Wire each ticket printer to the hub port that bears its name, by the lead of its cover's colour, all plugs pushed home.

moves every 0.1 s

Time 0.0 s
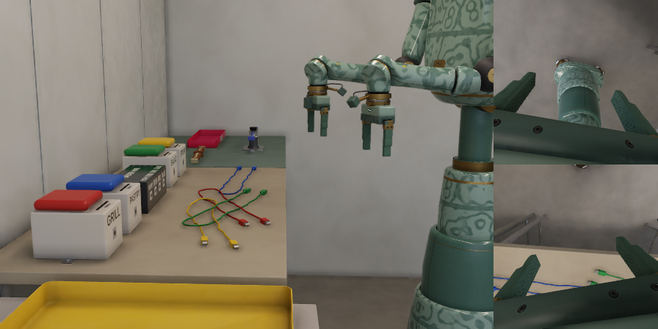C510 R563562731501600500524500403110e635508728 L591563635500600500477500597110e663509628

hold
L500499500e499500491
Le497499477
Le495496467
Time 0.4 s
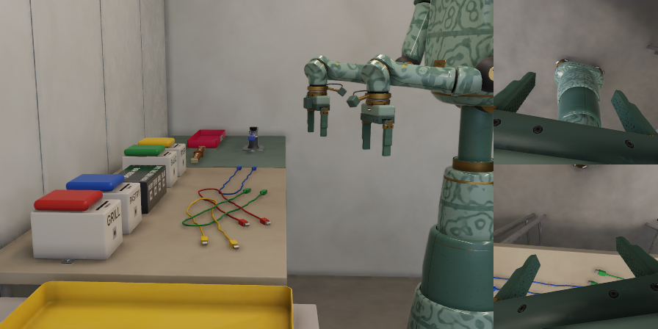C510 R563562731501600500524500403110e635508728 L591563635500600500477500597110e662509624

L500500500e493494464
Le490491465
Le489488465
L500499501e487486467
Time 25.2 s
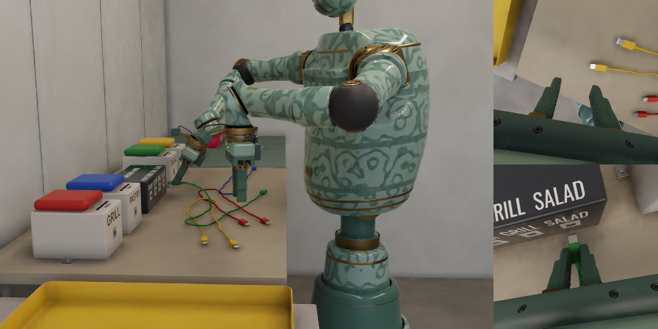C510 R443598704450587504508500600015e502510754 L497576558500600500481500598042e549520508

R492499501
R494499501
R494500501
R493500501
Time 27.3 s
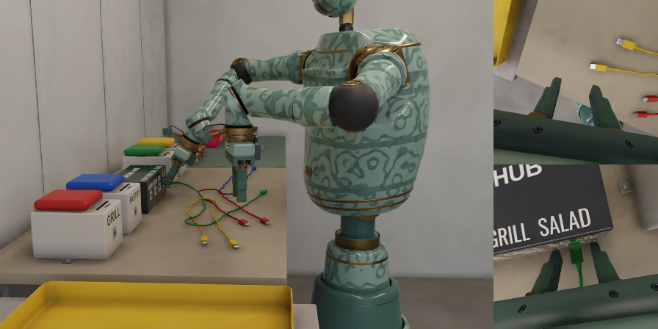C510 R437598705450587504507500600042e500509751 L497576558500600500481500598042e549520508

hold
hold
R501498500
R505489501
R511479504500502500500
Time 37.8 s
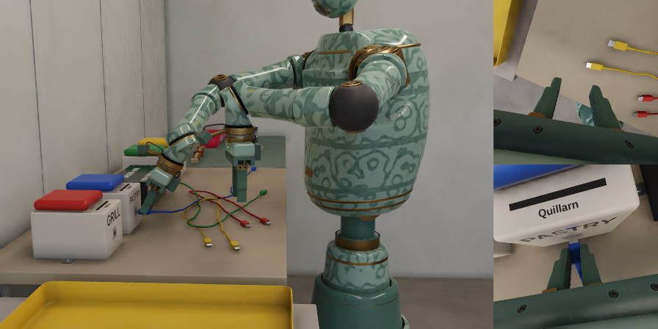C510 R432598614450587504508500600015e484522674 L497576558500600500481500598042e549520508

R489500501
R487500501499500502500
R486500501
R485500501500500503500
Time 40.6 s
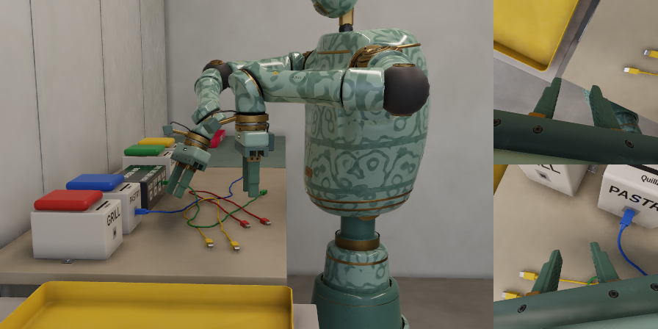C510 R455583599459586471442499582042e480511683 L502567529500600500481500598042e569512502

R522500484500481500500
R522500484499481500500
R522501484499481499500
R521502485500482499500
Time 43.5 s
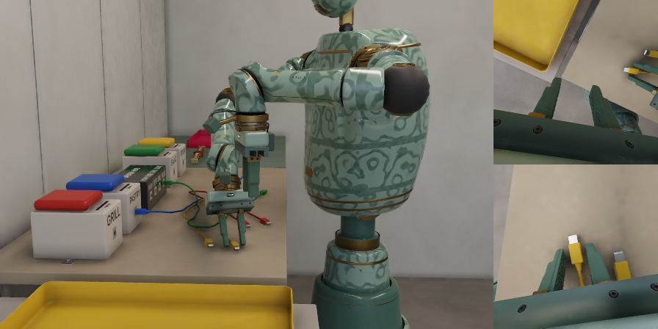C510 R493608571512587451403500476030e491531664 L503567529500600500481500598042e569512502

hold
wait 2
R500499500500500500470
hold
hold
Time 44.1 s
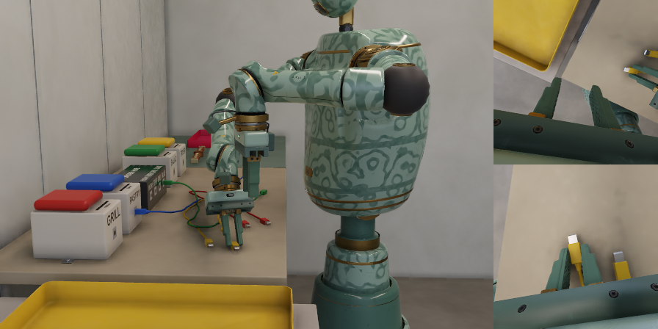C510 R493607571512587451403500476015e491531664 L503567529500600500481500598042e569512502

hold
hold
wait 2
Re499490495
R501500500e499481490
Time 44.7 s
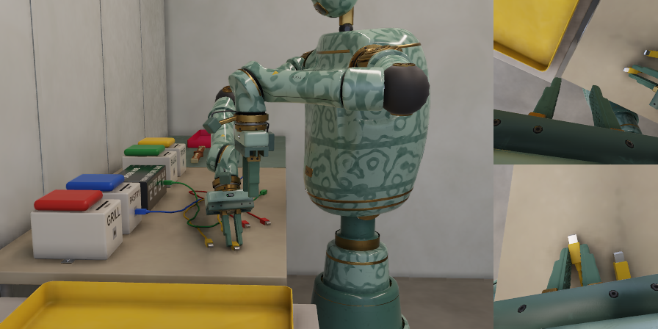C510 R493607571512586451403500476015e491529663 L502566529500600500481500598042e569512502

Re500478488
Re501480489
Re502482489
R500499501e503482489
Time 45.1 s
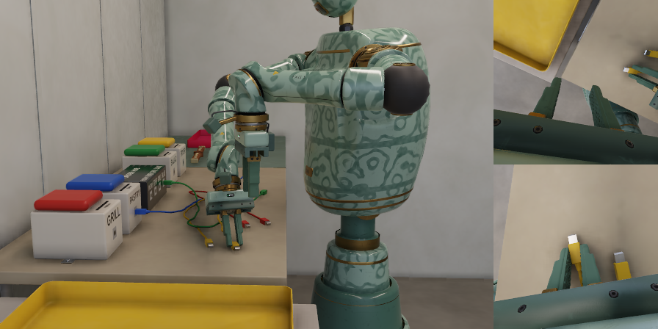C510 R493607570512586451403500476015e491521658 L503567529500600500481500598042e569512502

R499491503e500478493
R498480505e496474500
R497472506498506499500
R495469506494513499500
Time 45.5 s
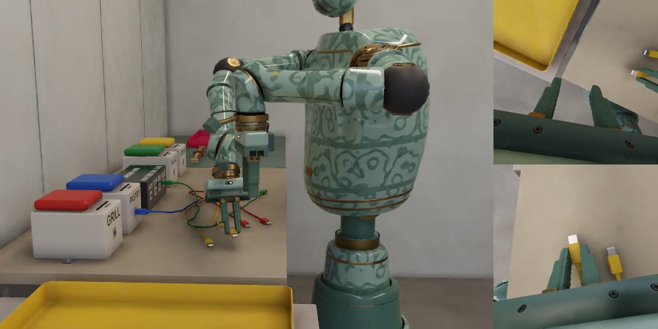C510 R491598572509585448401500483015e490509657 L502567529500600500481500598042e569512502

R496472506493515499500
R498475507493514498500
R497478508494513498500e524454480
R495482507495511500500e515472490
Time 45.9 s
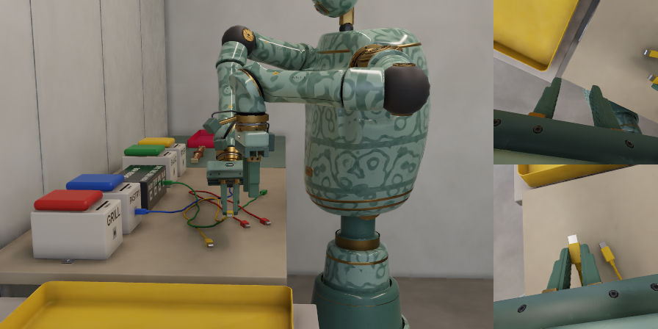C510 R490588575499579439400501503015e496487652 L503567529500600500481500598042e569512502

R495486506496509501500e506483500
R495487506497509500500e505485501
R496486507497509500500e506485500
R494481510496512501500e507481502
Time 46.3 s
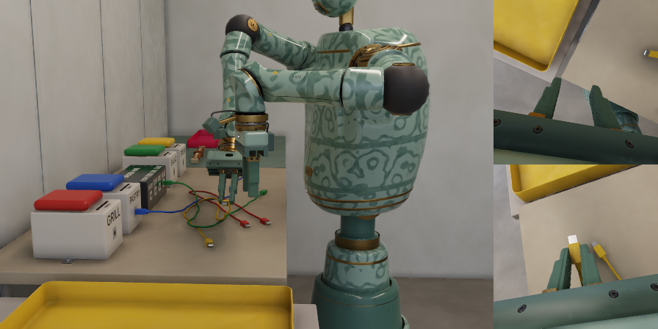C510 R488582578489576436401500516015e499480652 L502567529500600500481500598042e569512502

R492477515494516501500e507477506
R490476520494518501500e506476509
R488477523495519502500e504479511
R488479525497519502500e501482514
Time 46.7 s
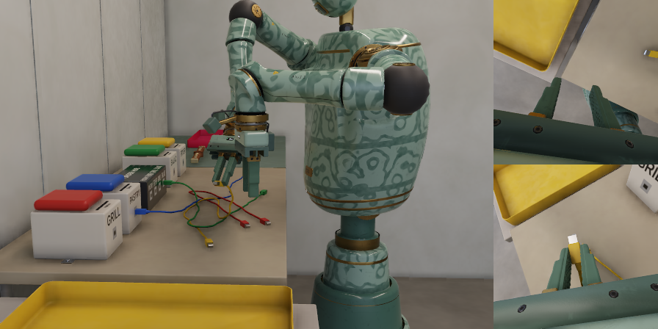C510 R483572587470570435409500542015e501470655 L503567529500600500481500598042e569512502

R488482526497519501500e498485516
R487486529498519501500e496489517
R487489531499519501500e493493518
R487492533500519500500e491496519
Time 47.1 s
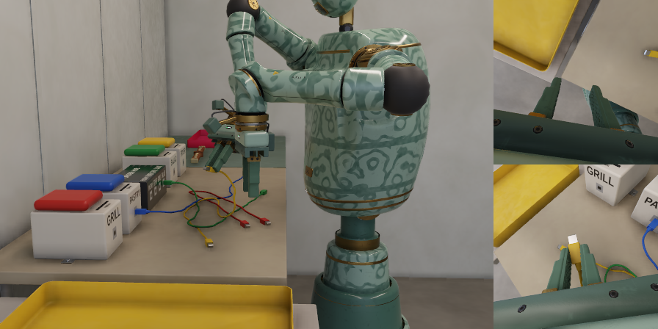C510 R478566600452568445425500566015e500465663 L502566529500600500481500598042e569512502

R487495534501519499500e490498520
R488499534502519498500e488502521
R488501533502519498500e487505520
R489502534503519497500e486507522
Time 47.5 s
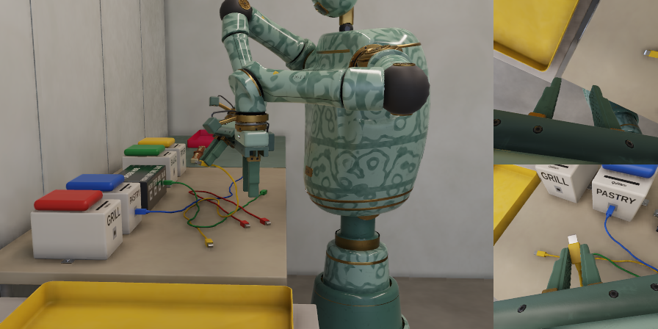C510 R472565615440570462446500584015e494465672 L502566529500600500481500598042e569512502

R489503534503519496500e486509523
R490505533503518495500e486510525
R490505533503518494500e486512527
R491505532502518493500e487514528
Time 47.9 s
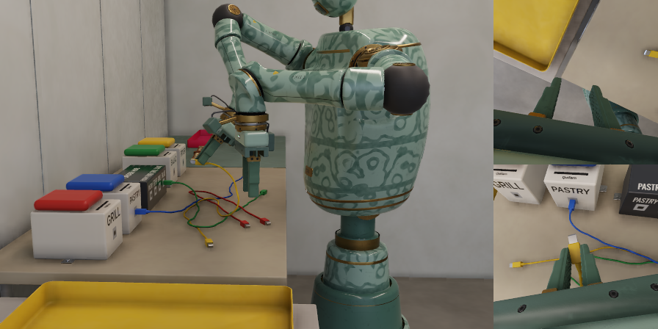C510 R469567628438576479468500595015e488470684 L502567529500600500481500598042e569512502

R491506531502517493500e488515529
R491507531502517493500e488519531
R491507531501517492500e490521532
R491509531501517492500e493516529
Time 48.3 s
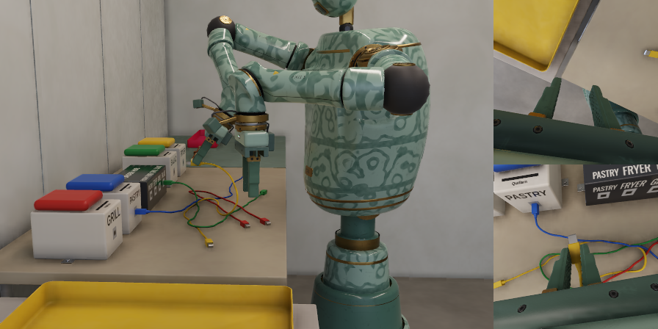C510 R464571643446584498497501600015e484478698 L502567529500600500481500598042e569512502

R490511531500515493500e495518529
R487515536500509496500e495529543
R483521542e498541556 Le500499500
R479529543e503543551
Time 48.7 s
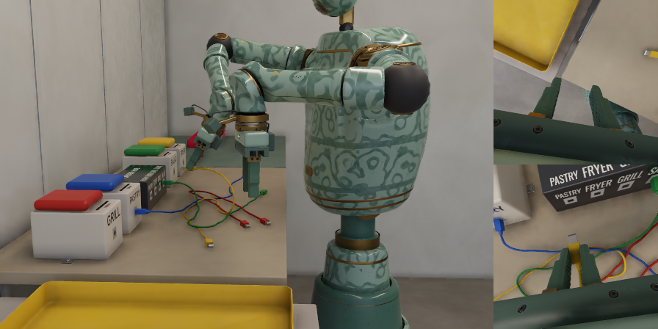C510 R459577657451587504508500600015e482490716 L503567529500600500481500598042e569511502

R478534538e507542543
R475535530e508539531
R473535525e507531520
R475528517
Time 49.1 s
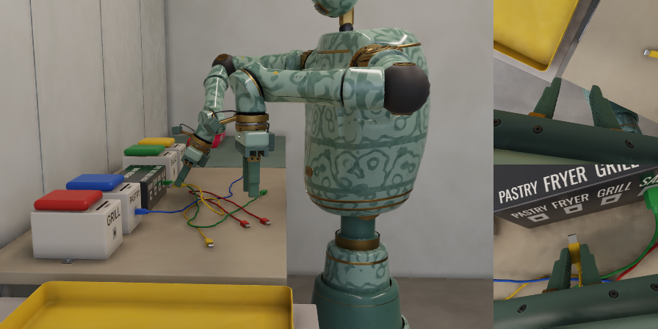C510 R447594673451587505508499600015e485506730 L503566529500600500481500598042e569511502

R479518508
R488508501
hold
hold
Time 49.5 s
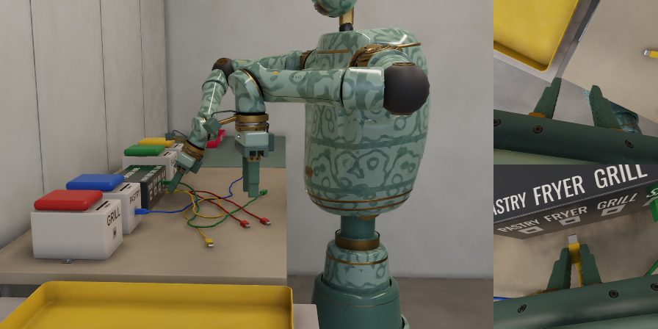C510 R443597674450587504508500600015e485509730 L503567529500600500481500598042e569511502

R501499500
hold
hold
R496500501
R492500501
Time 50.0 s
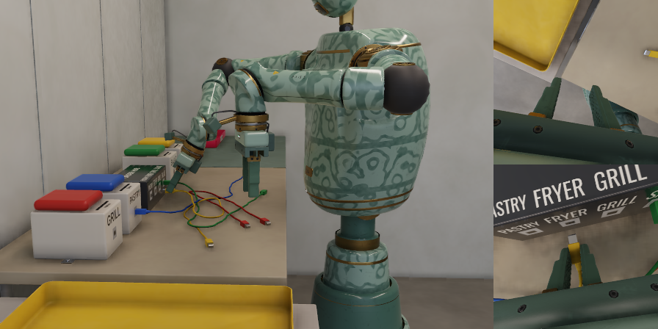C510 R442598674450587504508500600015e485509730 L503567529500600500481500598042e569511502

R492500501
R493500501
R493499501
R494499500
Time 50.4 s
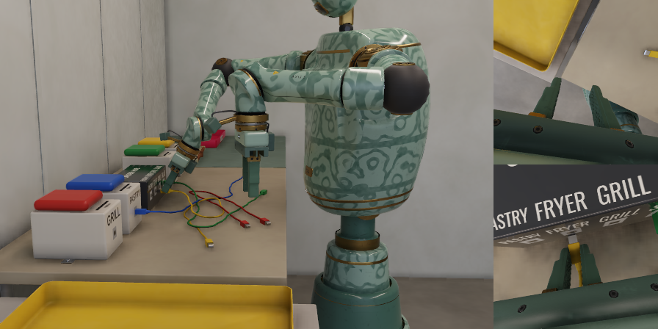C510 R438598674450587504508500600015e485509729 L503567529500600500481500598042e569511502

R493499500
R492500501
R492500501500500501500
R489500501
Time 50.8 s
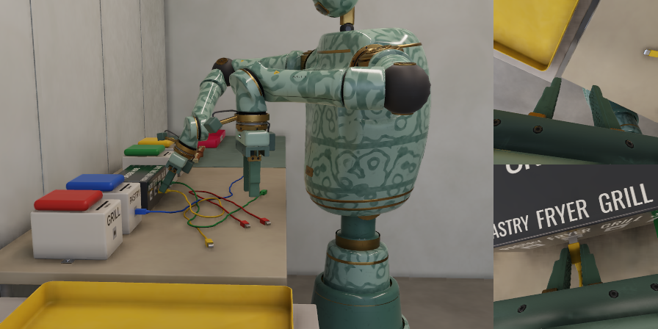C510 R437598674450587504508500600015e485509728 L503566529500600500481500598042e569511502

R486500501500500502500
R487500501
R485500501
R485500501500500503500
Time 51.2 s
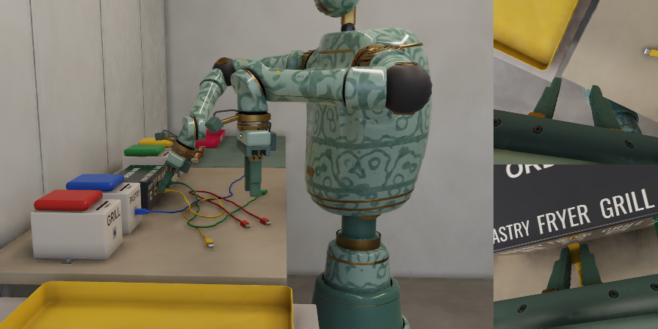C510 R435598675451587504508500600015e485509728 L503566529500600500481500598042e569511502

R491500501500500503500
R500499500500500501500
R501499500
hold
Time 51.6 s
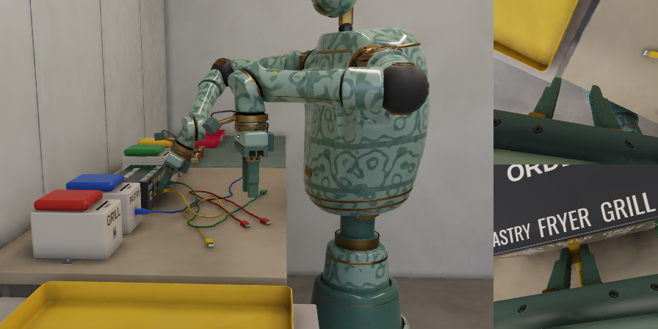C510 R435598675450587504508500600015e485509728 L502567529500600500481500598042e569511502

hold
hold
R500499500500500500527
hold
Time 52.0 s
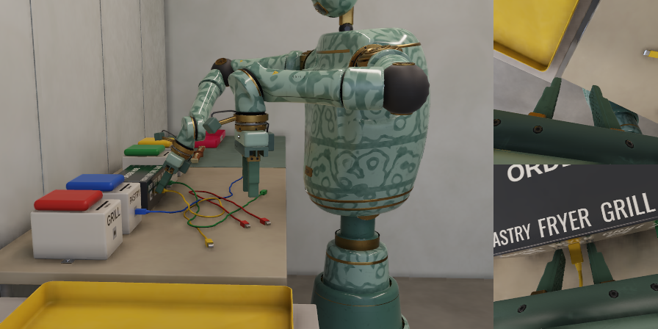C510 R435598675450587504508500600033e485509728 L502566529500600500481500598042e569511502

hold
R501500500
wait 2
R501498500
R505489500
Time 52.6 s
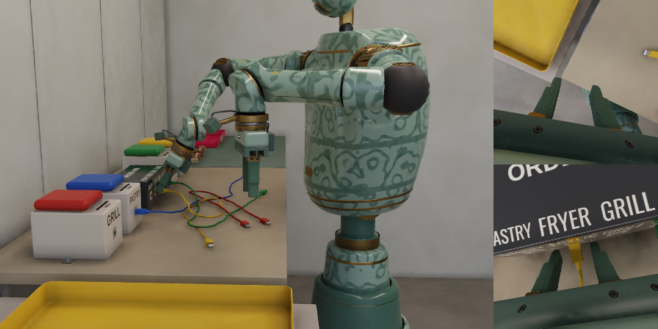C510 R435597675450587504508500600042e485509728 L502567529500600500481500598042e569511502

R510478500
R519467499
R526459498
R531457498e508471513
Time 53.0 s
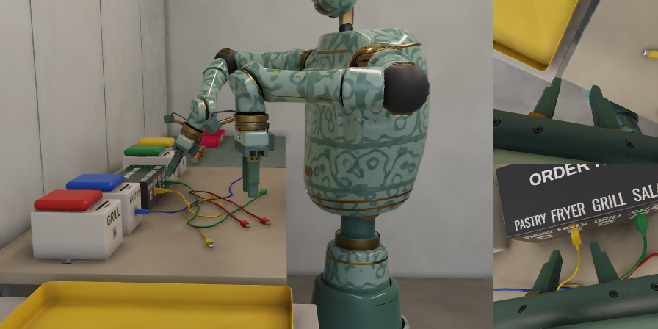C510 R442584674450587504508500600042e487502733 L502567529500600500481500598042e569511502

R533460498e507472508
R528470499
R521481499
R511490500
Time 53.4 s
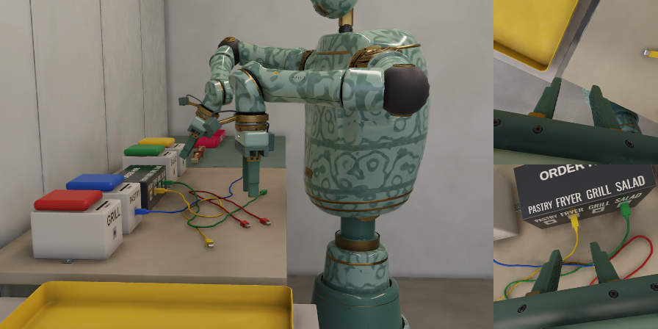C510 R454570673450587504508500600042e490492736 L502566529500600500481500598042e569512502

R504497500
hold
hold
hold
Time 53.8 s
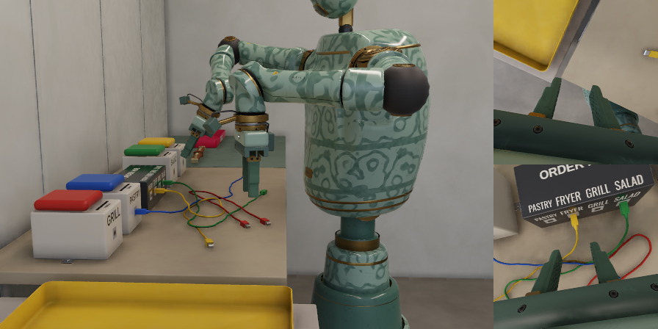C510 R455570673450587504508500600042e490492736 L502567529500600500481500598042e569512502

R500499499499499501500
R497498494498499502500
R493497488496498503500
R489496481494497504500e497501494 Le501500500
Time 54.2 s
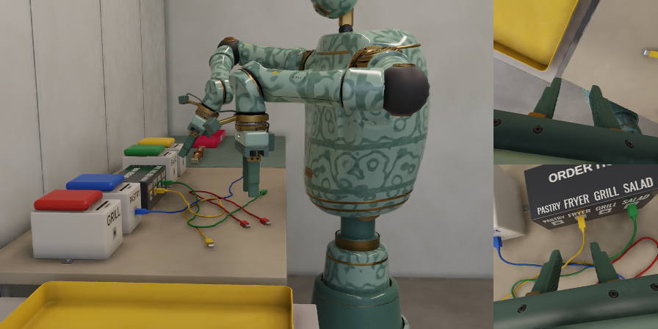C510 R452569669447585499506504600042e489492736 L503567529500600500481500598042e569512502

R486494475491496506500e496502491
R483492468489494508500e495503491 Le501501500
R483489461487492509500e495505491
R482485454485490510500e494506489
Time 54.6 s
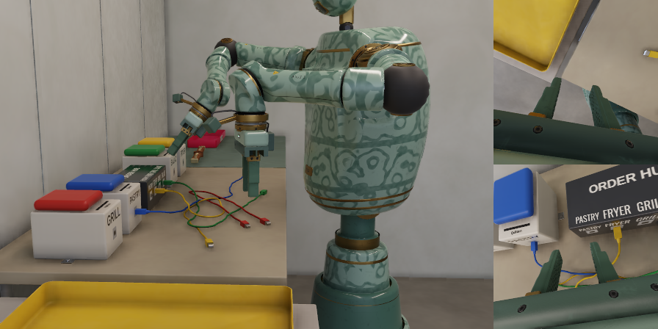C510 R445565654439577480495521598042e487493732 L502566529500600500481500598042e569512502

R484483448484488511500e493506487
R487480443483485511500e493509486
R492474439482482512500e493508484
R500474436482480512500e492512482
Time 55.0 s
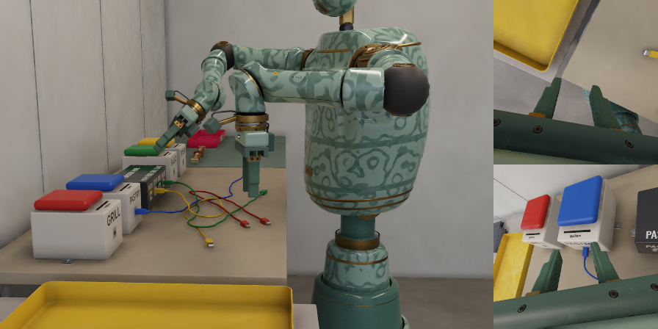C510 R440557629436557449468541586042e484496725 L503567529500600500481500598042e569512502

R506472435483477511500e493512483
R514471435484475511500e494513482
R523474438486473511500e494514479
R531478442489471511500e494516478
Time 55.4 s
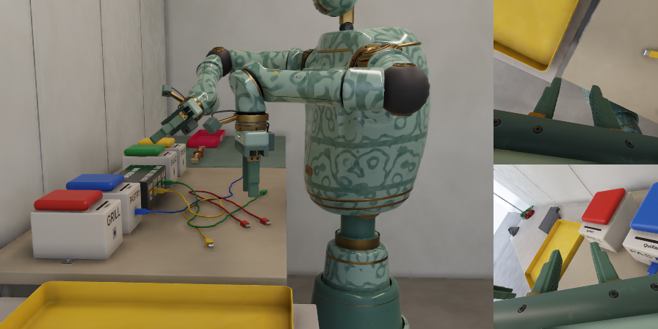C510 R445547605450537421438548562042e481501716 L502566529500600500481500598042e569512502

R537483447491470512500e495518478
R542489453494469512500e496518477
R545497460498470511500e498519477
R545506468502471511500
